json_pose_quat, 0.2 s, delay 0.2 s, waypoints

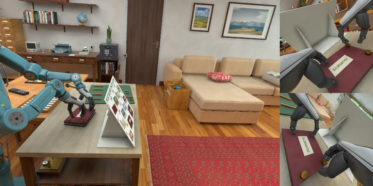R 472 -134 867, 0 -1 -100, 99 -13 0, 32, tips 15 23 124, 24 70 126, 6 71 125. L 551 -6 842, -21 -27 -94, -66 75 -6, 59, tips 17 -9 124, 21 -83 125, 5 -84 125. Base. Camera 293 -1109 1388, 49 79 -36, 86 -51 6
{"right": {"position": [0.472, -0.134, 0.867], "rotation": [0.002, 0.752, 0.659, -0.003], "gripper": 0.032, "thumb": [0.015, 0.023, 0.124], "index": [0.024, 0.070, 0.126], "middle": [0.006, 0.071, 0.125]}, "left": {"position": [0.551, -0.006, 0.842], "rotation": [0.149, 0.345, -0.922, 0.089], "gripper": 0.059, "thumb": [0.017, -0.009, 0.124], "index": [0.021, -0.083, 0.125], "middle": [0.005, -0.084, 0.125]}, "base": [0.000, 0.000, 0.000]}

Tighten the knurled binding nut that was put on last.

{"right": {"position": [0.496, -0.149, 0.869], "rotation": [0.001, 0.683, 0.730, -0.004], "gripper": 0.031}, "left": {"position": [0.550, -0.005, 0.835], "rotation": [0.149, 0.347, -0.922, 0.087], "gripper": 0.058, "thumb": [0.015, -0.010, 0.124], "index": [0.021, -0.084, 0.125], "middle": [0.004, -0.083, 0.125]}}
